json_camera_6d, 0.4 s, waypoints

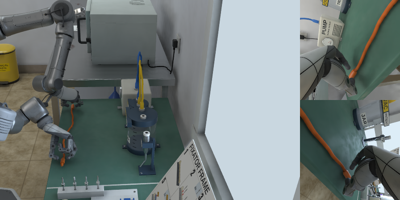R -348 235 1433, 3 99 -11, 99 -2 11, 14, tips 16 29 122, 18 72 123, 7 47 80, -11 44 71. L -391 30 1811, -9 44 89, -99 1 -11, 14, tips 16 -29 122, 17 -73 124, 7 -47 80, -11 -44 71. Base. Camera 919, 4 -88 -48
{"right": {"position": [-0.348, 0.235, 1.433], "rotation": [-0.110, 0.116, 0.987, 0.993, -0.016, 0.113], "gripper": 0.014, "thumb": [0.016, 0.029, 0.122], "index": [0.018, 0.072, 0.123], "middle": [0.007, 0.047, 0.080], "ring": [-0.011, 0.044, 0.071]}, "left": {"position": [-0.391, 0.030, 1.811], "rotation": [0.060, 0.897, -0.438, -0.994, 0.014, -0.109], "gripper": 0.014, "thumb": [0.016, -0.029, 0.122], "index": [0.017, -0.073, 0.124], "middle": [0.007, -0.047, 0.080], "ring": [-0.011, -0.044, 0.071]}, "base": [0.000, 0.000, 0.000]}

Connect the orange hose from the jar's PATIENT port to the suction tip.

{"right": {"position": [-0.348, 0.247, 1.440], "rotation": [-0.114, 0.116, 0.987, 0.993, -0.021, 0.118], "gripper": 0.004, "thumb": [0.018, 0.037, 0.122], "index": [0.019, 0.065, 0.123], "middle": [0.007, 0.047, 0.080], "ring": [-0.011, 0.044, 0.071]}, "left": {"position": [-0.392, 0.042, 1.818], "rotation": [0.058, 0.895, -0.441, -0.994, 0.013, -0.104], "gripper": 0.005, "thumb": [0.018, -0.036, 0.122], "index": [0.019, -0.066, 0.124], "middle": [0.007, -0.047, 0.080], "ring": [-0.011, -0.044, 0.070]}, "base": [0.000, 0.000, 0.000]}
